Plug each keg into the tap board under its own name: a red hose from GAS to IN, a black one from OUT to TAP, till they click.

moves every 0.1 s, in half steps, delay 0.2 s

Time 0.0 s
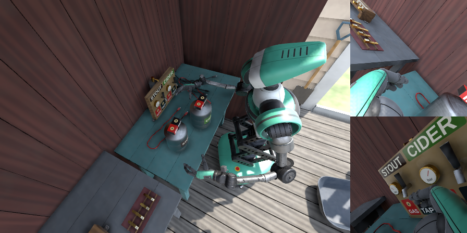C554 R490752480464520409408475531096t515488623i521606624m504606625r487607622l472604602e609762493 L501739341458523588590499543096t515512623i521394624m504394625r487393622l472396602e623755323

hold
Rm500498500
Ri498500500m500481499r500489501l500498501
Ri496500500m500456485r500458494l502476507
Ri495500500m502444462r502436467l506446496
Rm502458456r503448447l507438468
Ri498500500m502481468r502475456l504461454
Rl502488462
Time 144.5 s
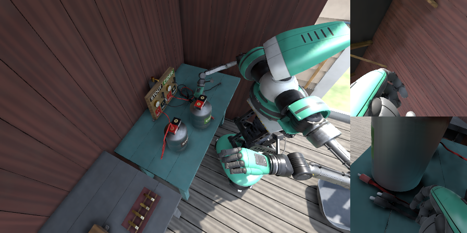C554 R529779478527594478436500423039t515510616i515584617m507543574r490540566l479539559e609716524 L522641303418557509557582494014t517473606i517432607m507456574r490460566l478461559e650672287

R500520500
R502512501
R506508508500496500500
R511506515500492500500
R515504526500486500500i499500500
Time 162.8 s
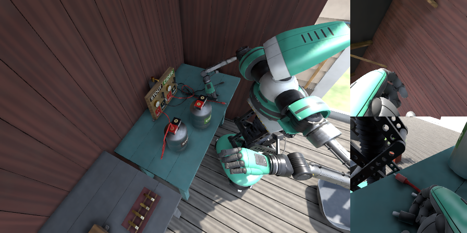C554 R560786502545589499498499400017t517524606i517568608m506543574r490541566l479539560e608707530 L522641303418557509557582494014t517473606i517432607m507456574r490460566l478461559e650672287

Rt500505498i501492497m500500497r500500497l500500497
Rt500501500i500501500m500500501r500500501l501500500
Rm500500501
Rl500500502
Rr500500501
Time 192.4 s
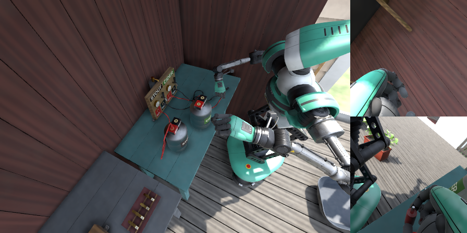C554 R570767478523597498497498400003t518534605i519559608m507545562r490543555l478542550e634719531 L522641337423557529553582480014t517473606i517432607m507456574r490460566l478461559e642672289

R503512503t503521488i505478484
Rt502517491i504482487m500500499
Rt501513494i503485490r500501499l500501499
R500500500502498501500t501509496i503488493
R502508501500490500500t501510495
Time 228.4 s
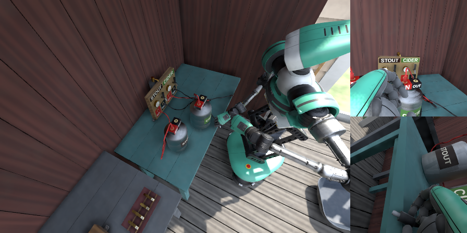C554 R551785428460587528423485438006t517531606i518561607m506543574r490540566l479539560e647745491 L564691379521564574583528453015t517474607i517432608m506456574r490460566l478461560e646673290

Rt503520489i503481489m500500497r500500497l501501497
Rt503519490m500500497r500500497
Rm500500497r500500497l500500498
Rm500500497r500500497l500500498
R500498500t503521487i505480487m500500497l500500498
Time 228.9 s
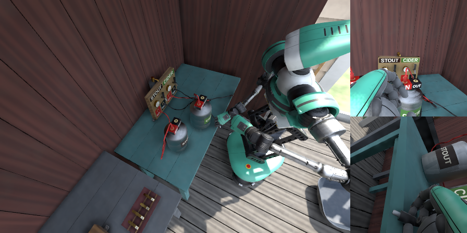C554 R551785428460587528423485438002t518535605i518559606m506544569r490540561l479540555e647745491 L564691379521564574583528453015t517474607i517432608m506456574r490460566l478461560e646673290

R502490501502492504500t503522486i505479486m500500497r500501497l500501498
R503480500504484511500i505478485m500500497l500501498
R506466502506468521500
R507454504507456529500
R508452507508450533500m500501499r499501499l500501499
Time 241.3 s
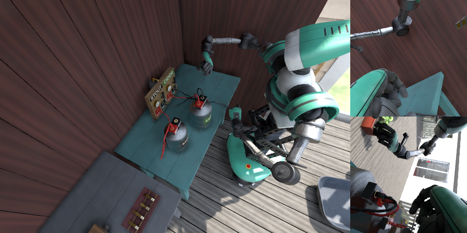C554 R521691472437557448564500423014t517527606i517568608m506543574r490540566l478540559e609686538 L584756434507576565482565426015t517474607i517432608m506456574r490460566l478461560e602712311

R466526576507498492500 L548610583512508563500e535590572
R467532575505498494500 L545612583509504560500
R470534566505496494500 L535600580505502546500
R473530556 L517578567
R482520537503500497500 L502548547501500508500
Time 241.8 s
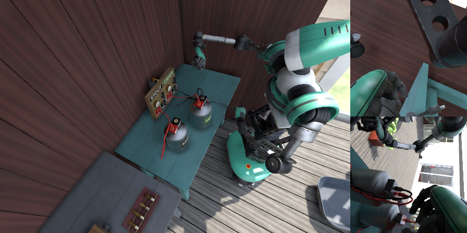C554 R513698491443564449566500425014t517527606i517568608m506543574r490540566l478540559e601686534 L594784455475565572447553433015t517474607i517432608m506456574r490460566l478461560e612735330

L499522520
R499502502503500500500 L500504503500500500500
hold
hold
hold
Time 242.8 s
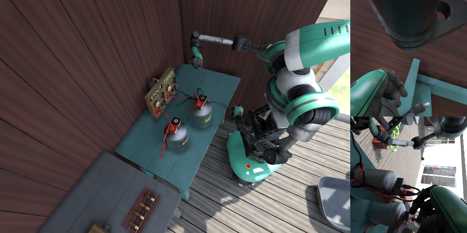C554 R510700496444566450567500425014t517527606i517568608m506543574r490540566l478540559e598686532 L591793466473564572446552434019t516476607i517430608m506456574r490460566l478461560e613741344

L486512525
L491506513
R500498500
hold
hold
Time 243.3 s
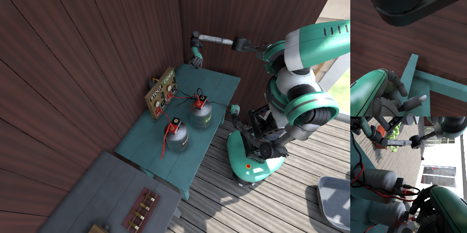C554 R510700496444566450567500425014t517527606i517568608m506543574r490540566l478540559e598686532 L587796472473564572446551434019t517476607i517429608m506456574r490460566l478461560e612742351

Lt500497500i500503500
L500500500t501496499i501504499r500500499l501500499
Lt500498500i500502500r500500499l501500500
Lt501497499i501504499m500500499l501500499
L500500500t501492497i501508497m500500497r500500497l500500498
Lt500498500i500504500m500500501r500500501l500500501
Lt500498501i500504501m500500501r500500501l500500501
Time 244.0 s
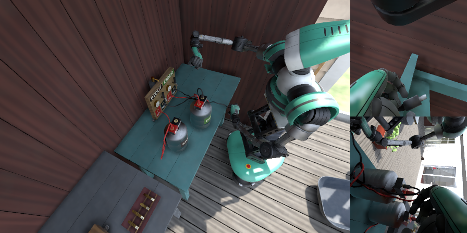C554 R510700496444566450567500425014t517527606i517568608m506543574r490540566l478540559e598686532 L587796472473564572446551434013t517472606i518434607m506456574r490460566l479461559e612742351

Lt500500502i500503502
Lt500498501i500504501
Lt500497500i501505500
Lt500495497i501506497r500500499l500500499
Lt502486492i503513491m500500497r500500497l500500497
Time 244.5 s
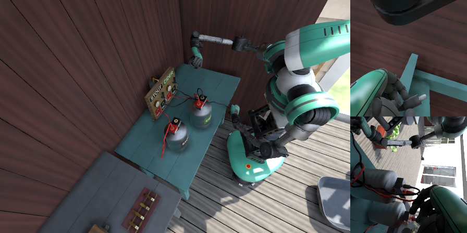C554 R510700496444566450567500425014t517527606i517568608m506543574r490540566l478540559e598686532 L587796472473564572446551434006t517469607i518439609m506457574r490460566l479461559e612742351

Lt503479487i504519486
Lm500500497r500500497
Lt502479489i503520488m500500497r500500497l501499498
Lm500500497l501499498
Lt503480489m500500497r500500497l501499498
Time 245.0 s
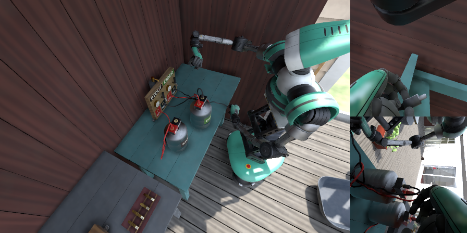C554 R510700496444566450567500425014t517527606i517568608m506543574r490540566l478540559e598686532 L587796472473564572446551434002t518466605i519441607m506457571r490460563l479461557e612742351

Lt503480488i504520486m500500497r500500497l500500498
hold
L500496500t503478487i504522485m500500497r500499497l500500498
L500480497t503477486i505523484m500500497l500499498
L501460493t504477485i505523483
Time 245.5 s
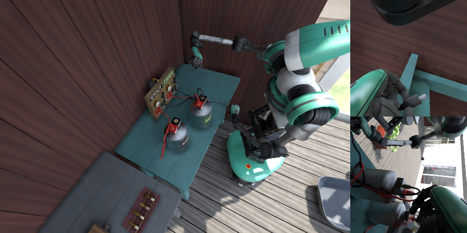C554 R510700496444566450567500425014t517527606i517568608m506543574r490540566l478540559e598686532 L587796472473564572446551434002t517466605i518441607m506456566r491460559l479460553e612742351

L499426486m500499498r499499499l500499499
L496400480e439454442
L488384477500500503500e419434441
L482384474499502504500m500499500r500498499
L472386474499504510500
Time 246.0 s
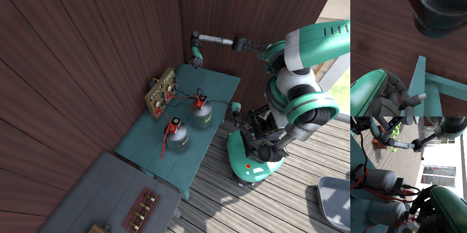C554 R510700496444566450567500425014t517527606i517568608m506543574r490540566l478540559e598686532 L587780469473564571446551433003t518465605i519441607m506456563r490458557l478458551e600733339

L465390473498504514500
L458392472497504519500e424388472
L451394471495506522500
L444398473495504525500
L440400475494504526500
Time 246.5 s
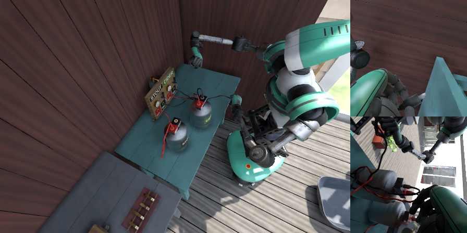C554 R510700496444566450567500425014t517527606i517568608m506543574r490540566l478540559e598686532 L579752461467562571438543434003t518465605i519441607m506455563r490457556l478458551e581706330

L439402476492502528500
L436402479492498528500e481382489
L433404482492496528500e488382495
L429406484492494528500e497390497
L427410487491492526500e503402503
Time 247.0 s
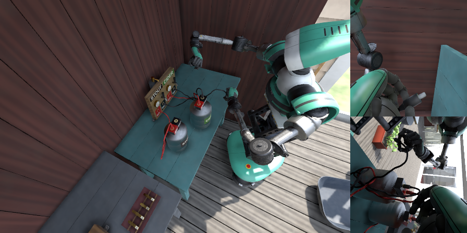C554 R510700496444566450567500425014t517527606i517568608m506543574r490540566l478540559e598686532 L563727455454558567430523432003t519465605i518441607m506455563r490457556l478458551e574678326

L421414490491492526500e506418505
L415418495490492523500e505434510
L409428499492490522500e500454518
L404436505492490519500e493474523
L398444508491490516500e486488535
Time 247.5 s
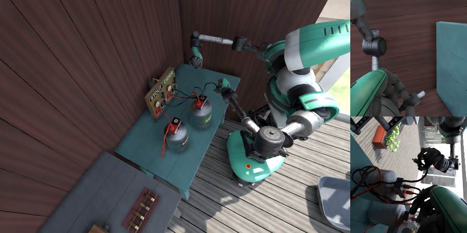C554 R510700496444566450567500425014t517527606i517568608m506543574r490540566l478540559e598686532 L542705452438551559432502427003t519465605i518441607m506455563r490457556l478458551e575659328

L393450511491492513500e483496538
L395458512491492513500e479498546
L411468511492494512500e482502545
L434476509497494510500t501478486e486502538
L464486506498496506500e493502520
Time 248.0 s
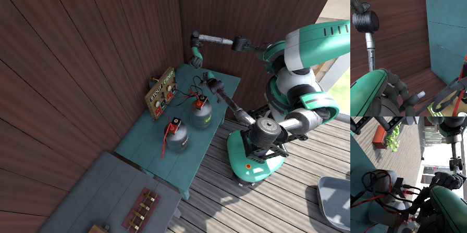C554 R510700496444566450567500425014t517527606i517568608m506543574r490540566l478540559e598686532 L516693454428547551438488423003t519465605i518441607m506455563r490457556l478458551e571658339

L486494501e498498509
Le501498498
L501498498502500501500
hold
hold
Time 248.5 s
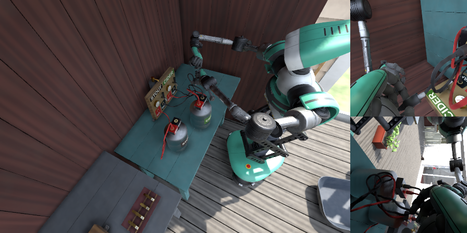C554 R510700496444566450567500425014t517527606i517568608m506543574r490540566l478540559e598686532 L509690455425546548440484422003t518465605i519441607m506455563r490457556l478458551e570659341

L479496487503496503500
L458494472506492502500
L436492455510488503500e500524484
L426494445512486505500e501532480
L423498434512482508500e505534473
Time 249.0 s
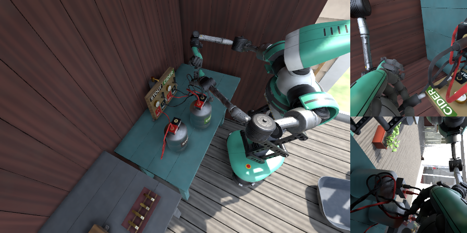C554 R510700496444566450567500425014t517527606i517568608m506543574r490540566l478540559e598686532 L504689452423544547442486420003t518465605i519441607m506455563r490457556l478458551e570662340

L429510429513480509500e506530471
L434514423515478510500
L444518421514476512500
L458522430512478510500
L467516446511482509500
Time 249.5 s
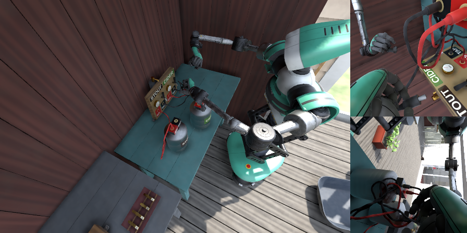C554 R510700496444566450567500425014t517527606i517568608m506543574r490540566l478540559e598686532 L485691434414533538457492410003t516465605i519441608m506455563r490457556l478458551e572670332

L482510469
L492502488
L498498499500498500500
hold
hold
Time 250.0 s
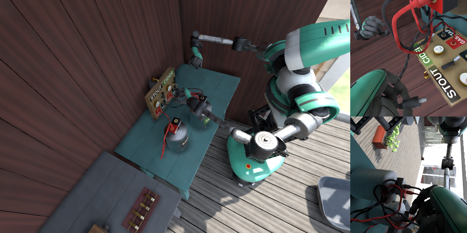C554 R510700496444566450567500425014t517527606i517568608m506543574r490540566l478540559e598686532 L479694425409527531467495406003t515465605i519441608m506455563r490457556l478458551e573673328

L495504478507490501500
L488508456513478503500t506478486i505523482
L483514440519472506500
L484518439520470507500e513452485
L485530437520466507500e508456494
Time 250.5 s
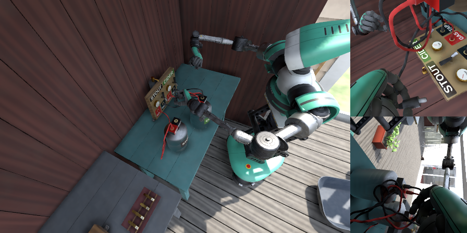C554 R510700496444566450567500425014t517527606i517568608m506543574r490540566l478540559e598686532 L477695419406524523476499403003t515465605i519441607m506455563r490457556l478458551e575669325

Re502500501 L487538436520464507500e505470497
L490542444517466504500e503498497
L494532458515474505500t507477486e500504500
L500524476509484502500e499506502
L501506493504494501500e500502500
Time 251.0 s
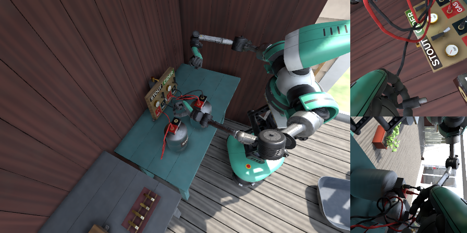C554 R510700496444566450567500425014t517527606i517568608m506543574r490540566l478540559e598686532 L474703404402517499504515401003t515465605i519441607m506455563r490457556l478458551e577664324

L500498500
hold
hold
L501514498504500493500
L504530498506500487500
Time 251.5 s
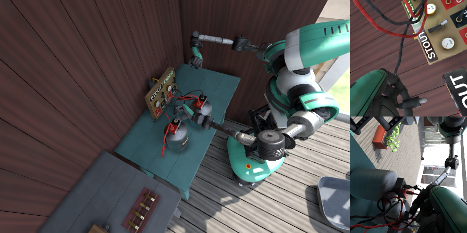C554 R510700496444566450567500425014t517527606i517568608m506543574r490540566l478540559e598686532 L474705401402517495508518402003t515465606i519441607m506455563r490457556l478458551e577665324

L504534498507500485500
L504528498506500490500
L501514498
hold
Lt508477486i505523483
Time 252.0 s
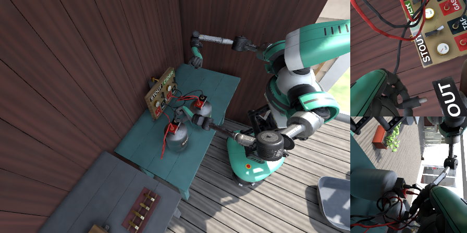C554 R510700496444566450567500425014t517527606i517568608m506543574r490540566l478540559e598686532 L475712401403526496509521403003t515465605i519441607m506455563r490457556l478458551e576667324

hold
L500502500
L500506497497500500500
L498512496494500500500
L498514496496500502500
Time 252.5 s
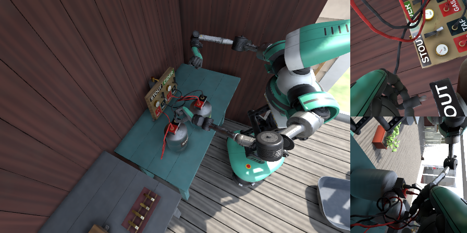C554 R510700496444566450567500425014t517527606i517568608m506543574r490540566l478540559e598686532 L475712401403526496509521403003t518466606i519441607m506455563r490457556l478458551e576667324

L498516499
L501516498
L501514498
L501516498
hold
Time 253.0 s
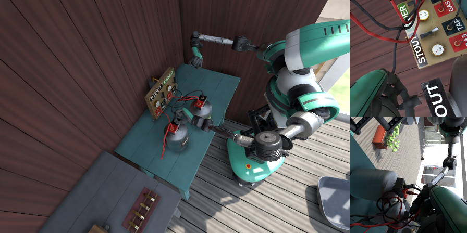C554 R510700496444566450567500425014t517527606i517568608m506543574r490540566l478540559e598686532 L475715401403524496509519402003t518466605i518441607m506455563r490457556l478458551e576669324

hold
L498506499
L498498499
L498490499
L500484500
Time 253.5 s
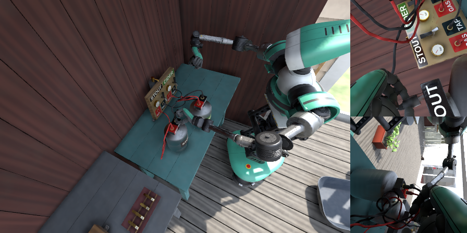C554 R511700496444566450567500425014t517527606i517568608m506543574r490540566l478540559e598686532 L475715401403525496509519402003t518466605i518441607m506455563r490457556l478458551e576668324

hold
hold
hold
L498498499
L498500499497500500500
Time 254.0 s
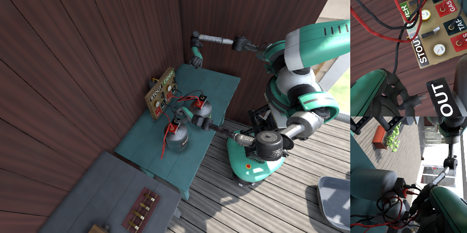C554 R510700496444566450567500425014t517527606i517568608m506543574r490540566l478540559e598686532 L475713401403525496509518402003t519466606i518441607m506455563r490457556l478458551e576667324

L501502498487500500500
L504504498477500499500
L501504498482500500500
L501506498
L500512497
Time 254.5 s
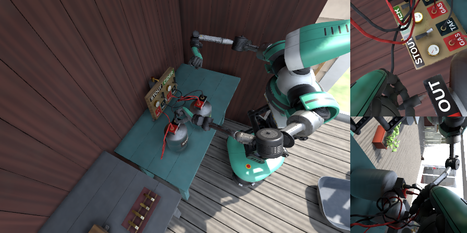C554 R510700496444566450567500425014t517527606i517568608m506543574r490540566l478540559e598686532 L475714401403525493509507401003t519466606i518441607m506455563r490457556l478458551e576662326

L500514497500498500500
L498510499
hold
hold
hold
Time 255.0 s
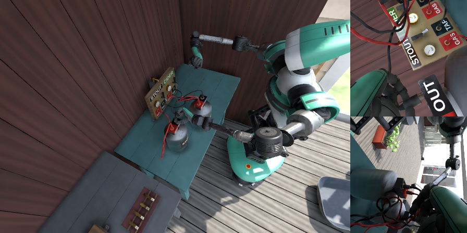C554 R510700496444566450567500425014t517527606i517568608m506543574r490540566l478540559e598686532 L475715401403524492510506401003t519466606i518441607m506455563r490457556l478458551e575663327

L500512497
L501518496
L502522494
L502526494
L499530492
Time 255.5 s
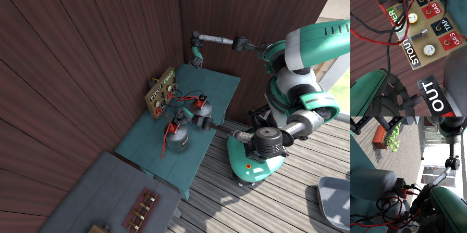C554 R511700496444566450567500425014t517527606i517568608m506543574r490540566l478540559e598686532 L475716400403524492510506401003t519466605i518441607m506455563r490457556l478458551e575664327

L501530490
L501530490t502477485i505523484
hold
hold
hold
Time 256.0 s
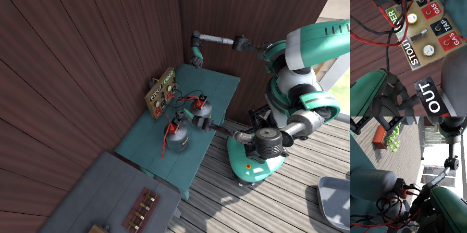C554 R511700497444566450567500425014t517527606i517568608m506543574r490540566l478540559e598686532 L475717400403523492509507401003t516465605i518440607m506455563r490457556l478458551e575665327

L501530490
L501534490
L501538490
L499540489
hold
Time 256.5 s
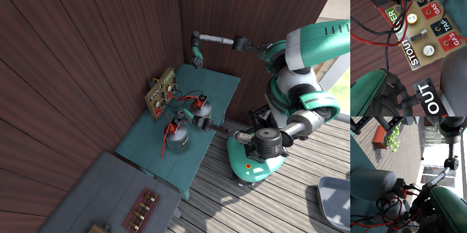C554 R511700497444566450567500425014t517527606i517568608m506543574r490540566l478540559e598686532 L475718401403523492510508401002t515464605i518440607m506455563r490457556l478458551e575666327

hold
hold
L499542489
L500548487
L499548486
L499546486
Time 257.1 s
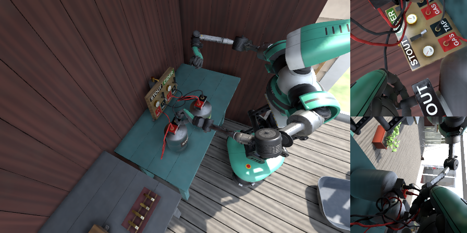C554 R511700497444566450567500425014t517527606i517568608m506543574r490540566l478540559e598686532 L475718401403523492510508401002t513463604i518439607m506455563r490457556l478458551e575667327

hold
hold
L499550486
L499554486
L499554486
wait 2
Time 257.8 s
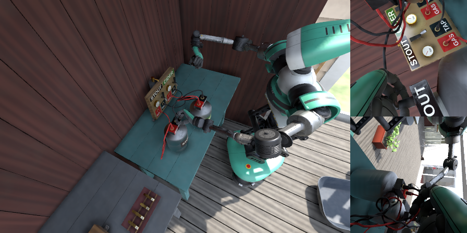C554 R511700497444565450567500425014t517527606i517568608m506543574r490540566l478540559e598686532 L475719401403522492510508401001t510463603i518439608m506455563r490457556l478458551e575668327

hold
L499544489
L499536492
L498528496
L500524497
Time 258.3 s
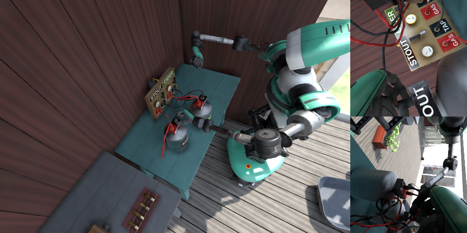C554 R511700497444566450567500425014t517527606i517568608m506543574r490540566l478540559e598686532 L475719401403523492510508401001t510463603i518439608m506455563r490457556l478458551e575667327

L500522497
hold
hold
L501530493
L502536491
L502542489
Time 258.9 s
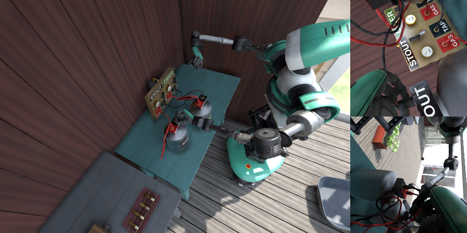C554 R511700496444566450567500426014t517527606i517568608m506543574r490540566l478540559e598686532 L475719401403523492510507401001t511463604i518439608m506455563r490457556l478458551e574666327

L502548489
L502548489
hold
hold
L500548487
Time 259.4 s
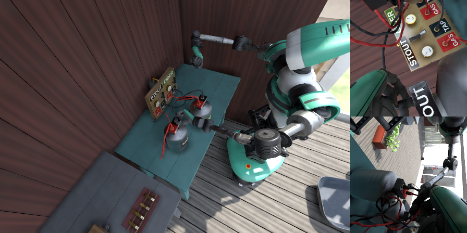C554 R511700497444565450567500425014t517527606i517568608m506543574r490540566l478540559e598686532 L475720401403522492510508401001t510463604i518439608m506455563r490457556l478458551e574668327

L500550487
L499552486
L498550487
hold
hold
hold
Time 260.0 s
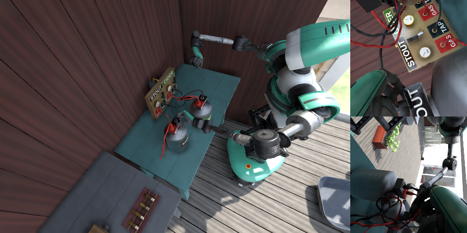C554 R511700497444566450567500425014t517527606i517568608m506543574r490540566l478540559e598686532 L475722401403523492510508401001t511463604i518439608m506455563r490457556l478458551e574669327

hold
hold
L501528490
L500520494
L500514497
L498508499
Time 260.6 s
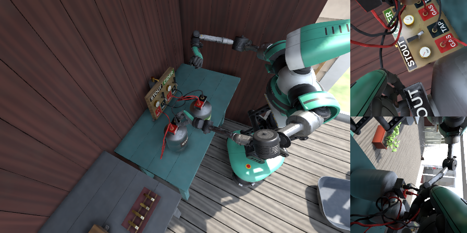C554 R511700497444566450567500425014t517527606i517568608m506543574r490540566l478540559e598686532 L475722400403524492510508401002t512463604i518439608m506455563r490457556l478458551e574668327

L498508499
L498508499
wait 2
L501502498
L501496498
L501496498
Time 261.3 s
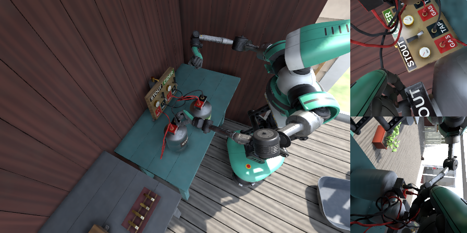C554 R511700496444566450567500425014t517527606i517568608m506543574r490540566l478540559e598686532 L475721401403524492510507401002t513464605i518439608m506455563r490457556l478458551e574667327

hold
hold
L501498498500502500500t503488494i502514493
Lt499500500i500501500
L501498498500500500500t500501500i500499500
Lt500502500i500499500
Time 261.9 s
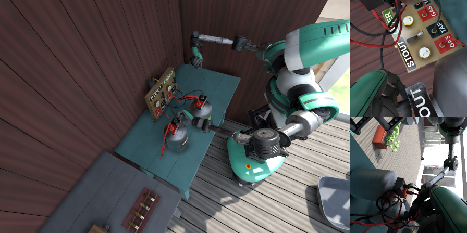C554 R510700496444566450567500425014t517527606i517568608m506543574r490540566l478540559e598686532 L475721401403525493509506401003t514464605i518440608m506455563r490457556l478458551e574667327

Lt501502500i500499499
Lt500503500i500499499
Lt500504500i500497499
Li500497500
hold
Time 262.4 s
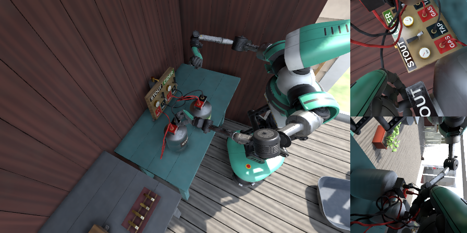C554 R510700496444566450567500425014t517527606i517568608m506543574r490540566l478540559e598686532 L475721401403525492509506401008t514468605i518436608m506455563r490457556l478458551e574666327

Lt501501500i499500500m500501503r500502502l500501501
L509498502t502501501m500502507r500501504l501503503
L523494504t503501501m500502507r500502507l501502505
L544488504t502503501i500498500m500501507l500501503
L570482502m500500505r500500504l500500502
